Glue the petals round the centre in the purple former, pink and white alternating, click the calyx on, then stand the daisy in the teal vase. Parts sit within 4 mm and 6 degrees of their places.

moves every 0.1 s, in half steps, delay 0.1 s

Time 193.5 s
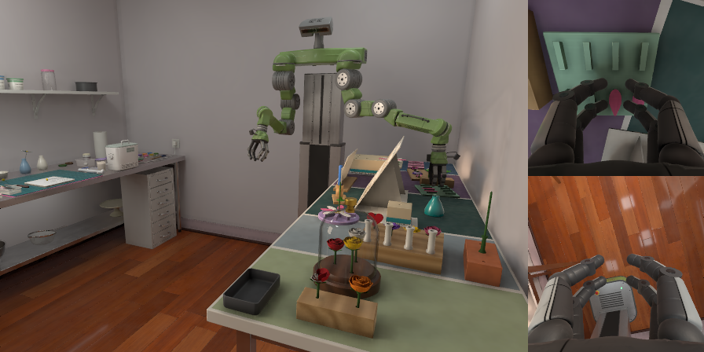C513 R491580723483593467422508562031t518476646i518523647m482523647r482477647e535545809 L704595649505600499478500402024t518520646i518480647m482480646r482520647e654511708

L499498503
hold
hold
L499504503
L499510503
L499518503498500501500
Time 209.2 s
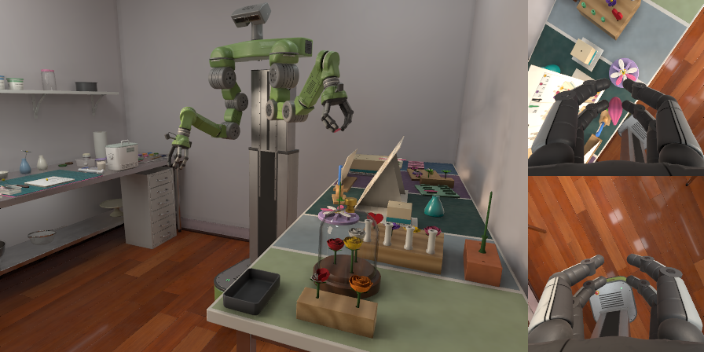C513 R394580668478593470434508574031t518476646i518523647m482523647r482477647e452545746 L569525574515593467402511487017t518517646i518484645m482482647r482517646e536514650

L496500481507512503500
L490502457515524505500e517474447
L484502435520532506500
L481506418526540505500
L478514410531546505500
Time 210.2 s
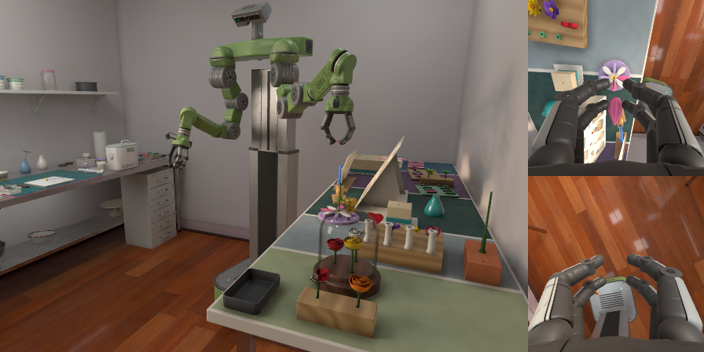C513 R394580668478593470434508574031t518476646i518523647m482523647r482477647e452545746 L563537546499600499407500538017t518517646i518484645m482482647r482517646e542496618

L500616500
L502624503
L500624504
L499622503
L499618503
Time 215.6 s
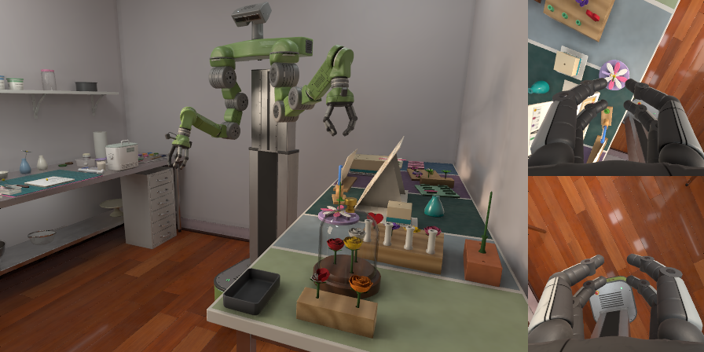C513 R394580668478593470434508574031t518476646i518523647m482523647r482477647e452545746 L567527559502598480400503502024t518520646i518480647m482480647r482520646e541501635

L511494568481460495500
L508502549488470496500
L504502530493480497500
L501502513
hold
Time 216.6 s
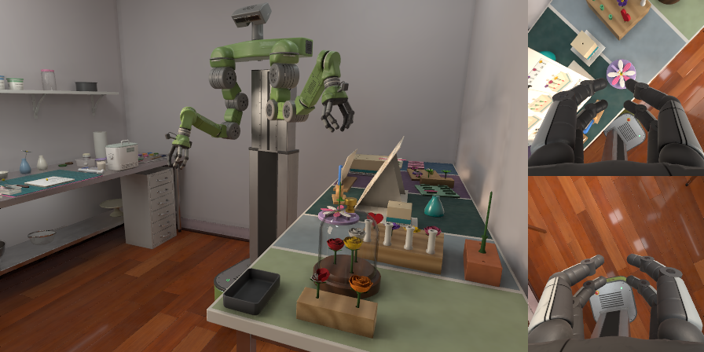C513 R394580668478593470434508574031t518476646i518523647m482523647r482477647e452545746 L570525574514593467405504469024t518520646i518480647m482480647r482520646e536514650

B479508505
B471511508
B463514510
B455516512
L504500502498500501500 B450518513
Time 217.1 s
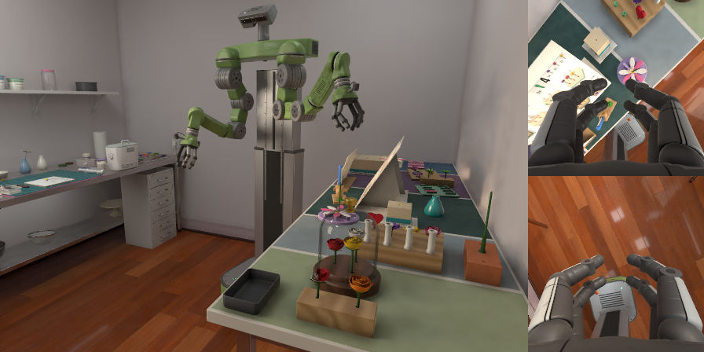C513 R406580673479593470432508573031t518476646i518523647m482523647r482477647e463545752 L584524583515593468406504467024t518520646i518480647m482480647r482520646e549514658

B445520515
L498498501 B441522516
B438523516
B436524517
Le504506491 B434524518
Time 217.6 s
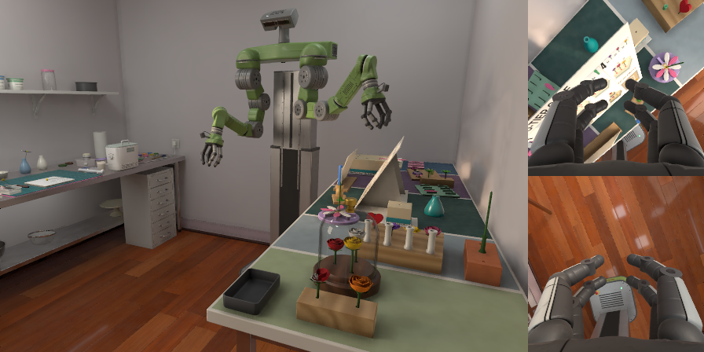C513 R436580686480593469428508569031t518476646i518523647m482523647r482477647e488545768 L619525606517593468408504462024t518520646i518480647m482480647r482520646e579514679

B435524518
B437523516
B439522516
B443521515
B449519514
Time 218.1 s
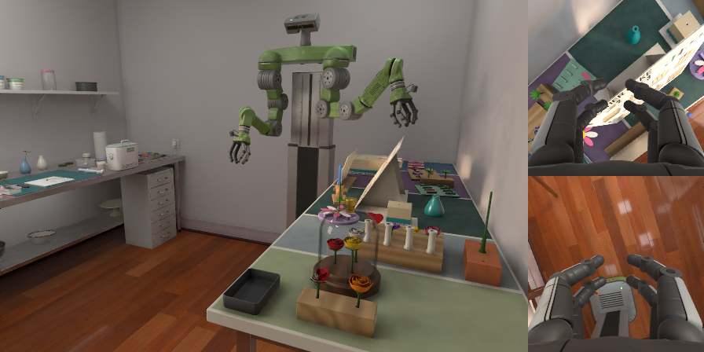C513 R470579703482593467424508564031t518476646i518523647m482523647r482477647e516545788 L658525635519593469410503456024t518520646i518480647m482480647r482520646e613514705

B454517512
B460515511
B468512509
B476509506
B485506504
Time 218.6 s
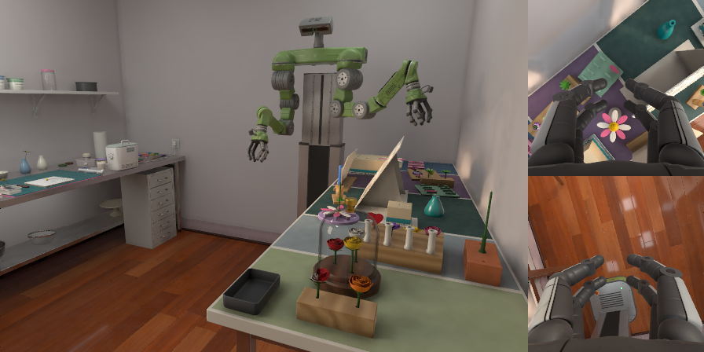C513 R492579716483593466421508561031t518476646i518523647m482523647r482477647e534545802 L683524657520593470412503452024t518520646i518480647m482480647r482520646e635514724

B493503502
hold
hold
hold
hold
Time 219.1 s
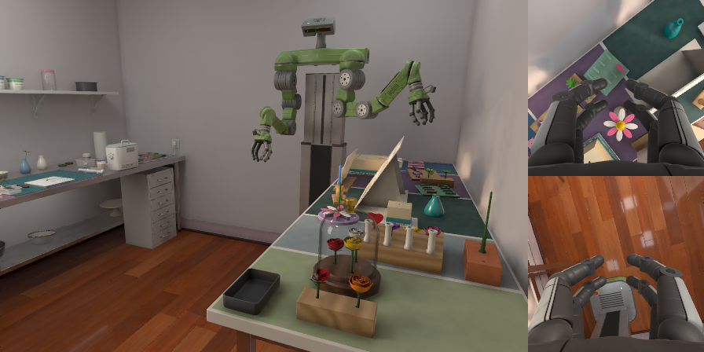C513 R495580718484593466420508560031t518476646i518523647m482523647r482477647e537545805 L686525660520593470413504451024t518520646i518480647m482480647r482520646e639514727

hold
L504506502501498502500t500502501i500499500m500498500r500502500
L505516497501494502500
L504534488504488502500t500501500m500499500r500501500
L507550481508482505500i500499500
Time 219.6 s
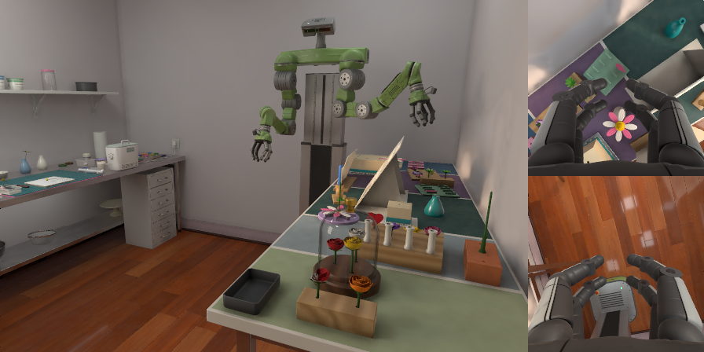C513 R496580718484593466420508560031t518476646i518523647m482523647r482477647e537545805 L687527659520594471414503450026t518521647i518479647m482479647r482521647e639515726

L512570474510476508500
L518584468511472510500
L520596467511468510500e513508471
L521600466510466513500e516504469
L521602469510466513500
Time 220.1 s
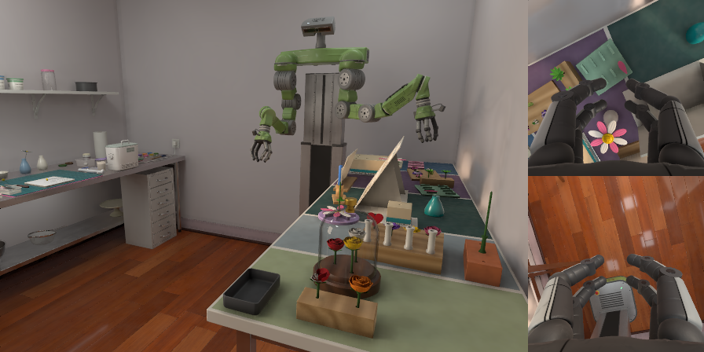C513 R495580718484593466420508560031t518476646i518523647m482523647r482477647e537544805 L691547652517597485427502431027t518521646i518478647m482478647r482522647e642518720

L521602469508466514500
L520602467506466513500
L520600467506466513500
L519596470506468513500
L518592472504470514500
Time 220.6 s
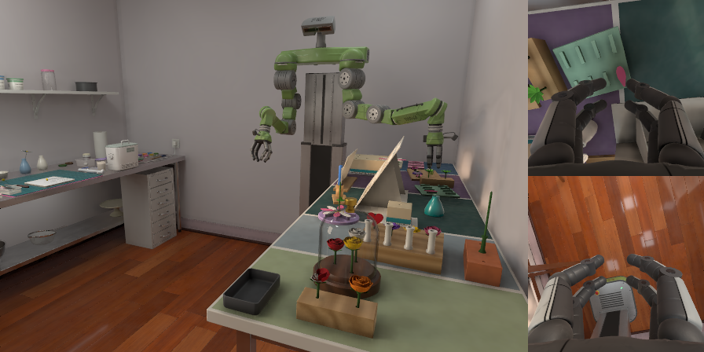C513 R496580718484593466420508560031t518476646i518523647m482523647r482477647e538544805 L696575643506600498452501412027t518521646i518478647m482478647r482522647e650519708

L515576479500474512500
L511558484498478508500e529498471
L508538490499486505500
L504522495499492503500
L502508499
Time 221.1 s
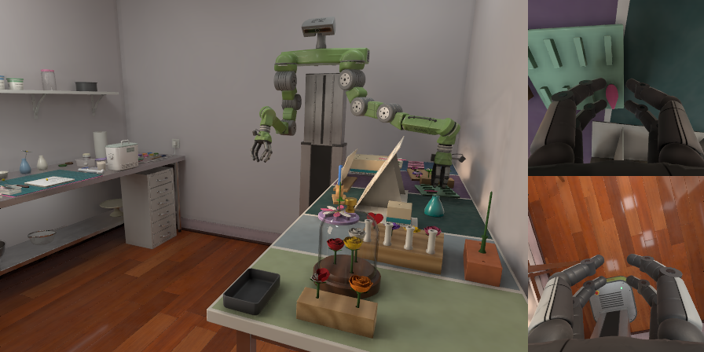C513 R496580718484593466420508560031t518476646i518523647m482523647r482477647e537545805 L700595637495600502472500404027t518521646i518478647m482478647r482522647e659517698

L499502503
hold
hold
L500500504500496500500
L502506508500494500500
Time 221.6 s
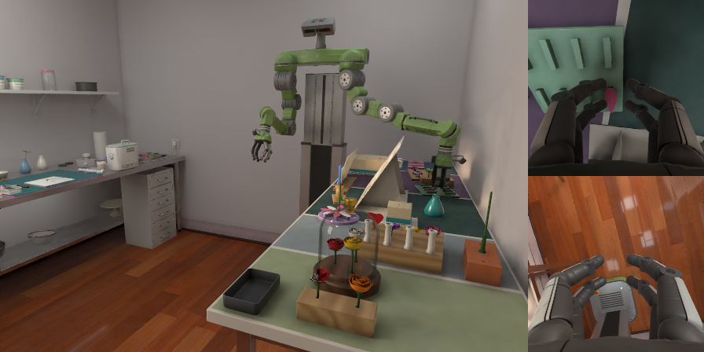C513 R495580718484593466420508560031t518476646i518523647m482523647r482477647e537545805 L700596636495600501474500403027t518521646i518478647m482478647r482522647e660516697

L504512511500494500500
L506516513500494500500
L504518511
L502518508498496501500
L500512504
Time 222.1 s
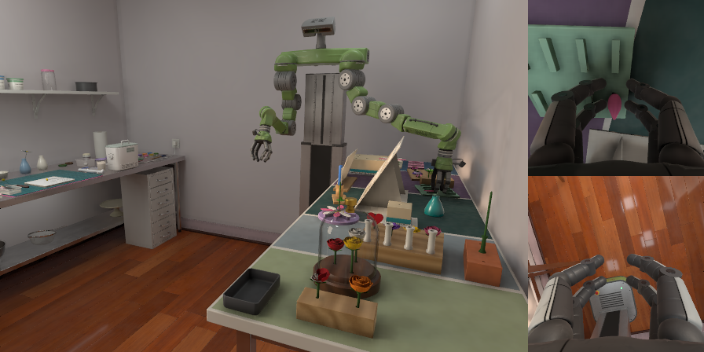C513 R496580718484593466420508560031t518476646i518523647m482523647r482477647e537545805 L702600638495600501479500402027t518521646i518478647m482478647r482522647e661518698

L499506503
hold
hold
Lt500498500i500503500m500503500r500497500
Lt500496500i500505500m500506500r500495500
Lt500496500i500505500
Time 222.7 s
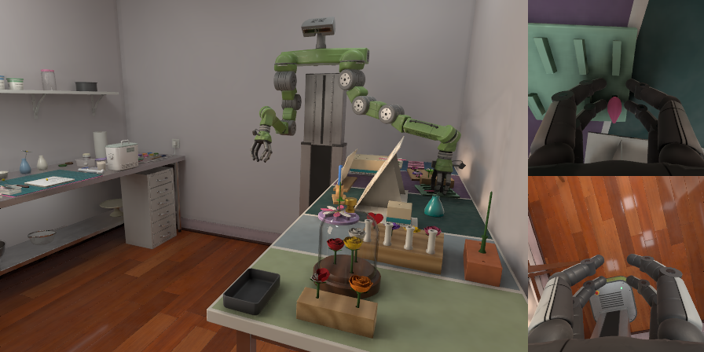C513 R495580718484593466420508560031t518476646i518523647m482523647r482477647e537545805 L702602638494600501480499402025t518520646i518479647m482480647r482520647e661518698

Lt500499500i500503499m500503499r500498499
Lt500499500m500502499r500498499
L499498503
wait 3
Lt500501500
hold
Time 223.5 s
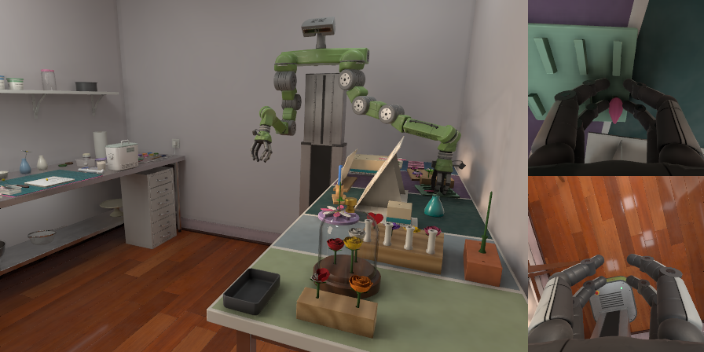C513 R496580718484593466420508560031t518476646i518523647m482523647r482477647e537545805 L702602639494600501480499402019t518518646i518483646m482483647r482518646e661518698

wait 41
L499492503
L499486503
L498482504
L499474505499502498500
L499460510500506496500
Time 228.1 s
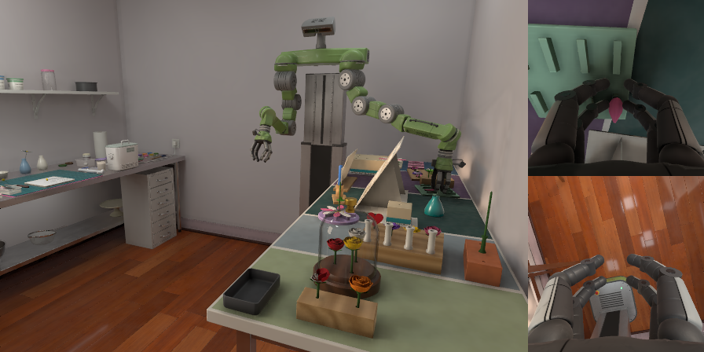C513 R496580718484593466420508560031t518476646i518523647m482523647r482477647e537545805 L702600639494600501480499402019t518518646i518483646m482483647r482518646e661518698

L499446517499508494500e481508523
L499430526497512490500e477512535
L500418535497518488500
L503404543496522486500
L501392548495524484500
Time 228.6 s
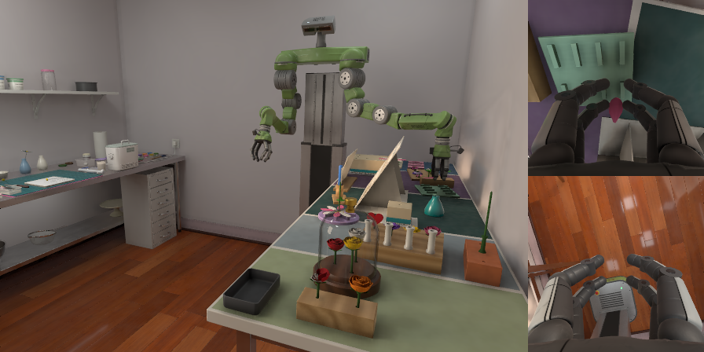C513 R495580717484593466420508560031t518476646i518523647m482523647r482477647e538544805 L702584643502600498470499405019t518518646i518483646m482483647r482518646e655519707

L501386548494526483500
L501386548492526484500
L504386549492526484500
L504386549491526485500e486486534
L503388547492526486500
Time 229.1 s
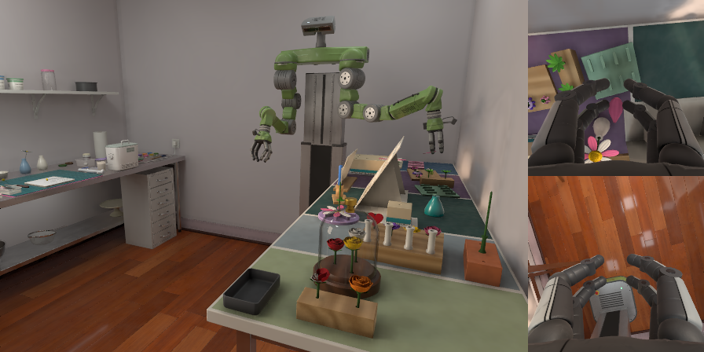C513 R495580718484593466420508560031t518476646i518523647m482523647r482477647e538544805 L703555656517598489449499414019t518518646i518483646m482483647r482518646e646517720

L502394546492524486500e494484525
L502408541491520489500
L502426534493516492500
L502448522497512495500
L501470513498508497500
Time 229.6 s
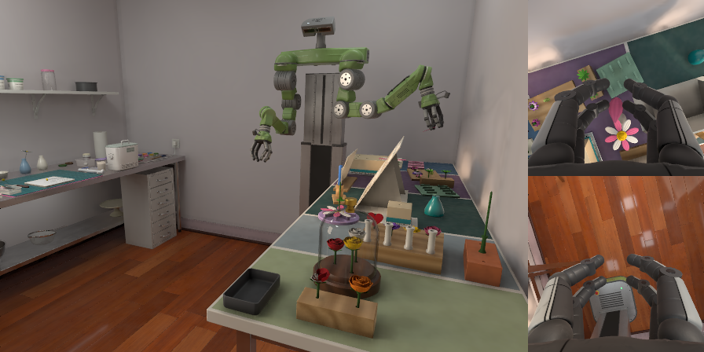C513 R495580718484593466420508560031t518476646i518523647m482523647r482477647e537545805 L704529666525594476432499426019t518518646i518483646m482483647r482518646e644513727

L500486507
L499494503
hold
hold
hold
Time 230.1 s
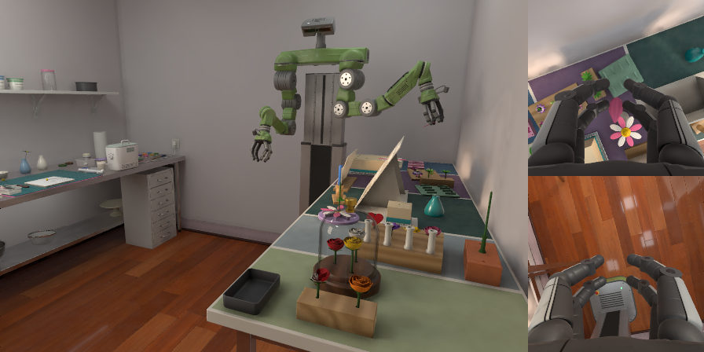C513 R496580718484593466420508560031t518476646i518523647m482523647r482477647e537545805 L704525668526593475430500429019t518518646i518483646m482483647r482518646e644511728

B501499500
B502499500
B504498501
B505497501
B506496501
B506496501
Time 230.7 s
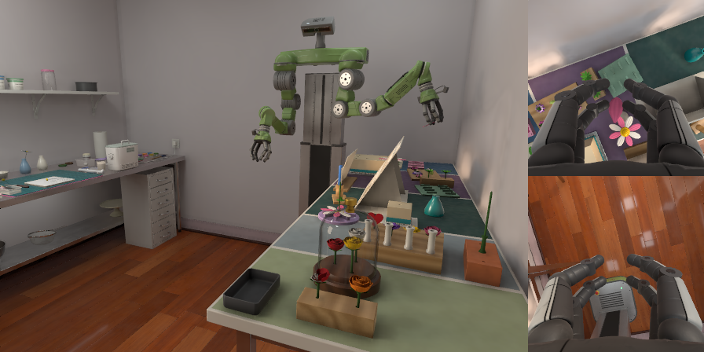C513 R494580717484593466420508560031t518476646i518523647m482523647r482477647e536545804 L703525667526593475430500429019t518518646i518483646m482483647r482518646e643511727

B507496502
B508495502
B509495502
B509495501
B509495501
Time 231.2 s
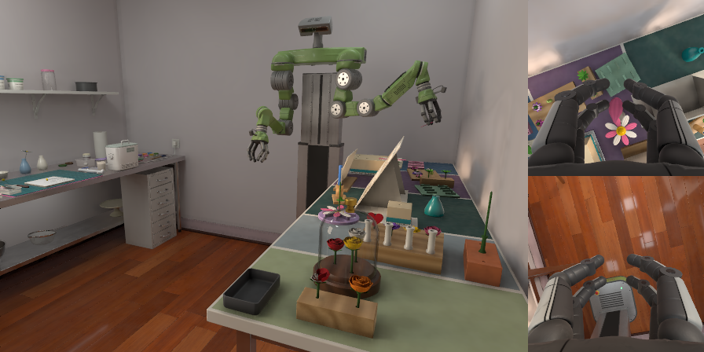C513 R490580713484593466420508559031t518476646i518523647m482523647r482477647e531545800 L699524665526593475430500428019t518518646i518483646m482483647r482518646e638511724

B508494502
B508495502
B507496502
B506496501
B505496501
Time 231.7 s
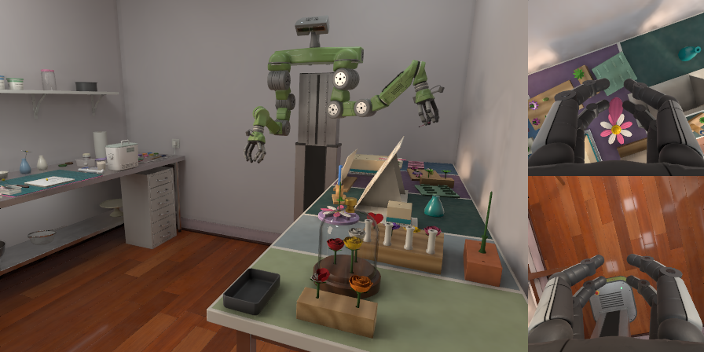C513 R487580710484593466420508559031t518476646i518523647m482523647r482477647e528545798 L696524663526593475431500428019t518518646i518483646m482483647r482518646e635511722

B505497501
hold
hold
B501500500
B502499500
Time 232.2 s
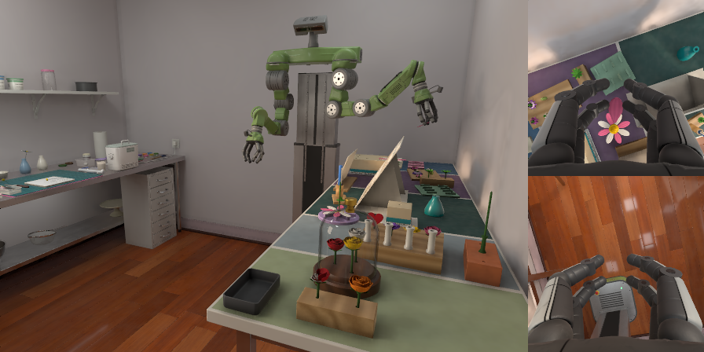C513 R485580708485593466419508559031t518476646i518523647m482523647r482477647e526545796 L694524662526593475431500428019t518518646i518483646m482483647r482518646e634511721

B503498500
B504497501
B505497501
B506496501
Le506516494 B507496501
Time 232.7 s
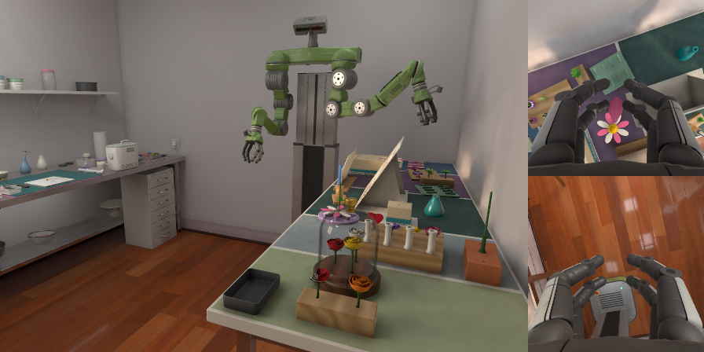C513 R484580707484593466419508558031t518476646i518523647m482523647r482477647e524545795 L693524661526593475431500427019t518518646i518483646m482483647r482518646e632511720

B508495502
B508495502
B509495502
B509495502
B509494502
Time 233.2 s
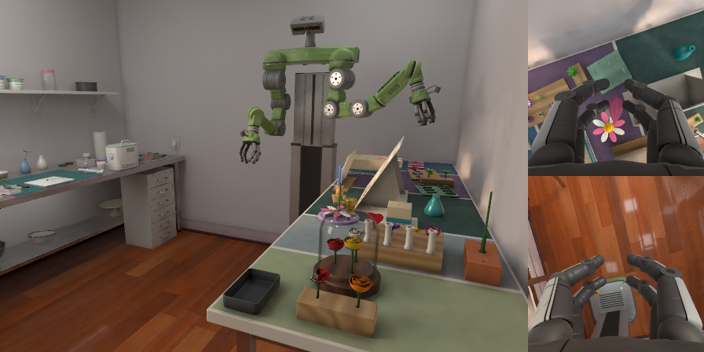C513 R480580704485593466419508558031t518476646i518523647m482523647r482477647e520545792 L689525659526593475432500427019t518518646i518483646m482483647r482518646e629512718

B508494502
B507495501
B506496501
B506497501
B505497501
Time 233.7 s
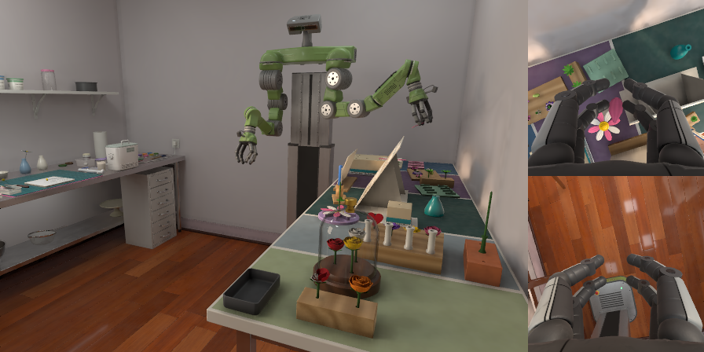C513 R476580701485593466419508558031t518476646i518523647m482523647r482477647e515545789 L685524657527593475432500427019t518518646i518483646m482483647r482518646e625512715

B504498501
hold
hold
B501499500
B502498500
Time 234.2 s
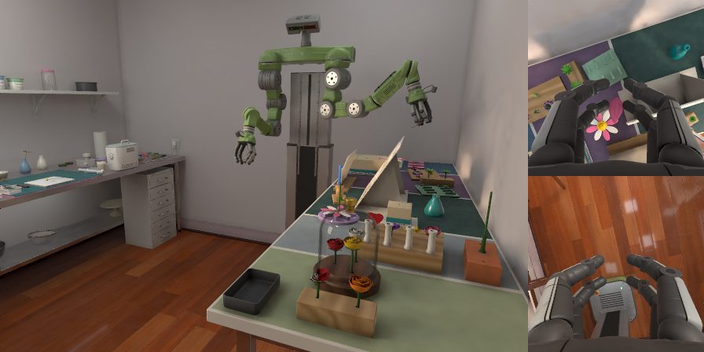C513 R475580699485593466418508557031t518476646i518523647m482523647r482477647e514545788 L684525656527593476432500426019t518518646i518483646m482483647r482518646e624512714

B503498501
B505497501
B506496501
B507496501
B507496502
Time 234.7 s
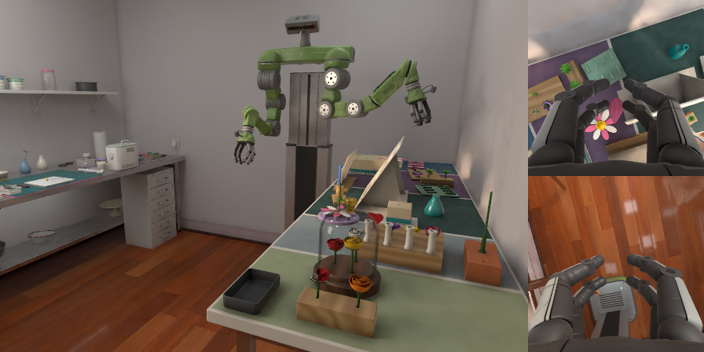C513 R473580698485593466418508557031t518476646i518523647m482523647r482477647e512545786 L683525655526593475432500426019t518518646i518483646m482483647r482518646e622512713

B508495502
B509495502
B509495501
B508495501
B508494502
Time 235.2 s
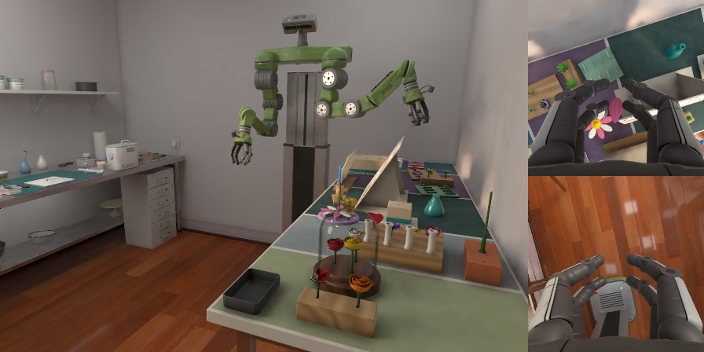C513 R469580694485593466418508557031t518476646i518523647m482523647r482477647e507545783 L680525653527593476433500426019t518518646i518483646m482483647r482518646e618512710

B508495502
B507496502
B506496501
B506496501
B505497501
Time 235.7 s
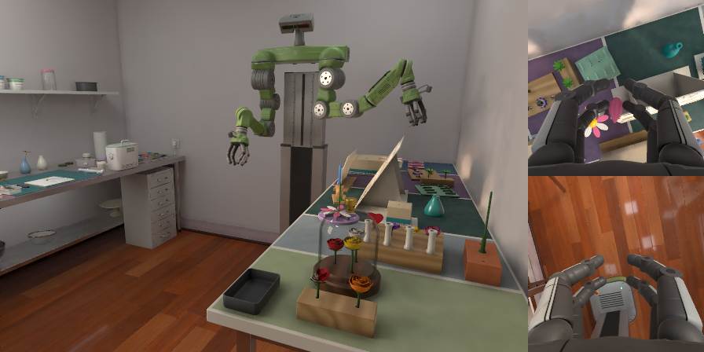C513 R466580691486593466418508556031t518476646i518523647m482523647r482477647e503545780 L676525651527593476433500425019t518518646i518483646m482483647r482518646e614512708

hold
B501499500
hold
B501499500
B503499501
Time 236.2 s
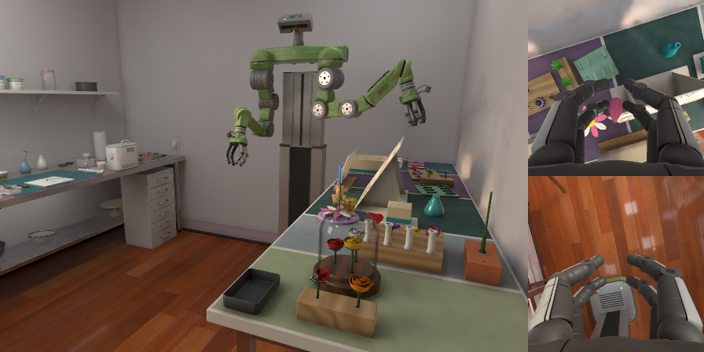C513 R464580690486593466417508556031t518476646i518523647m482523647r482477647e502545779 L675525650527593476433500425019t518518646i518483646m482483647r482518646e613512707

B504498501
B505497501
B506496501
L497498502 B508495501
B508495502
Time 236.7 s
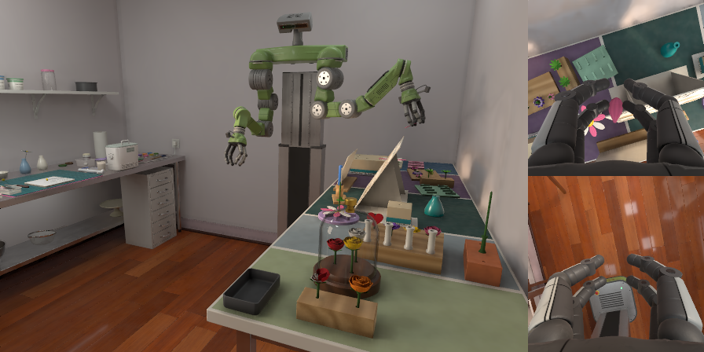C513 R463580688486593466417508556031t518476646i518523647m482523647r482477647e500545777 L673525649527593476434500425019t518518646i518483646m482483647r482518646e611512706

B509495502
B509495502
B509495502
B508495502
B508495501
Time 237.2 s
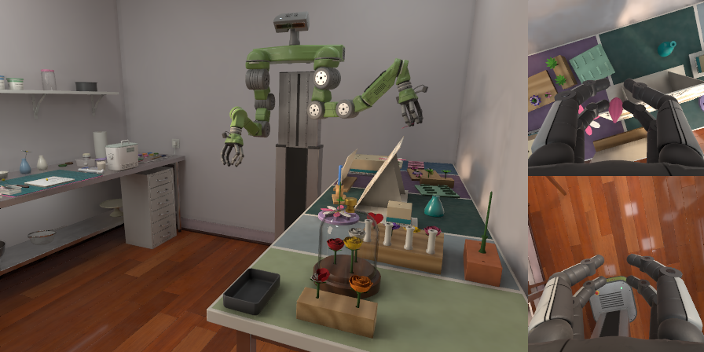C513 R459580684486593465417508555031t518476646i518523647m482523647r482477647e495545774 L670525647527593476434500425019t518518646i518483646m482483647r482518646e607512703

B507495501
B507495501
B506496501
B505497501
B503498501
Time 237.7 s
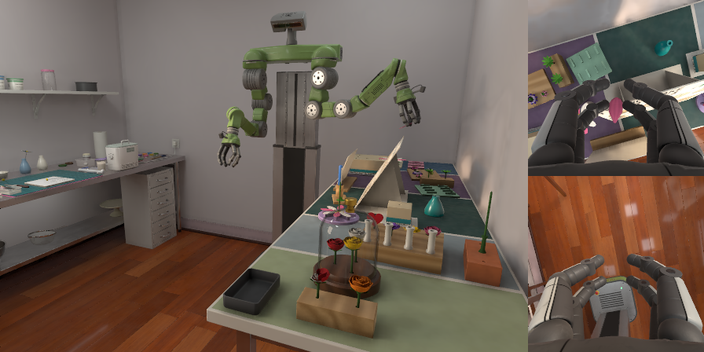C513 R455580681486593465417508555031t518476646i518523647m482523647r482477647e492545771 L666525645527593476435500424019t518518646i518483646m482483647r482518646e603512701

B502499501
hold
B501500500
B502499500
B503498501
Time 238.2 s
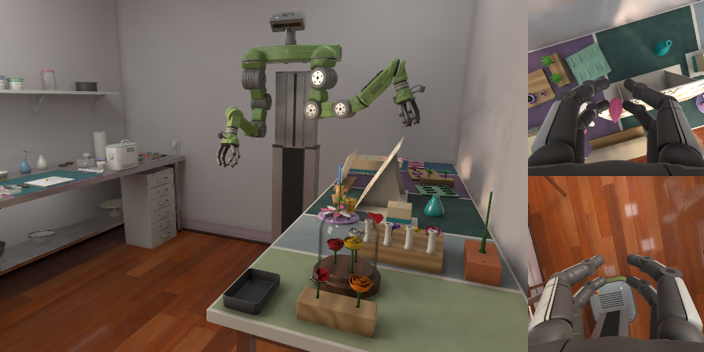C513 R455580680486593465417508555031t518476646i518523647m482523647r482477647e491545770 L666525644527593476435500424019t518518646i518483646m482483647r482518646e603512700

B505497501
B506496501
B507496501
B507495502
B508495502
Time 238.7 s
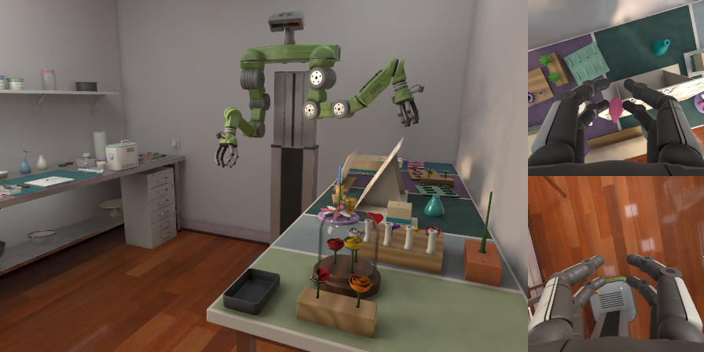C513 R452580678486593465416508554031t518476646i518523647m482523647r482477647e488545768 L664525643527593476435500424019t518518646i518483646m482483647r482518646e600512699

B509495502
B509495501
B508494501
B508494502
B508495502
